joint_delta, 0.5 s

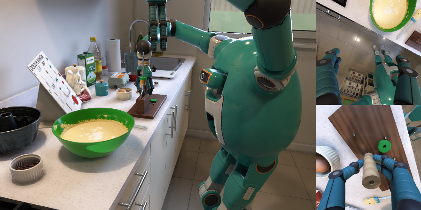R joints 95 80 -87 119 97 -76 -72, 399 -264 59, 1 0 -100, -64 77 -1, 19, tips 0 -18 144, 12 18 146, -12 18 146. L joints 134 73 -88 79 122 -115 130, 424 279 400, 0 1 -100, 0 -100 -1, 126, tips 0 75 145, 12 -74 147, -12 -74 147. Torso joints 480. Base. Camera 522 978 497, -15 -92 -37, -99 15 2

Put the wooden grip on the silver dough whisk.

R546504537485557439493484t500507498i500495499m500494498 L500500500500500500499500
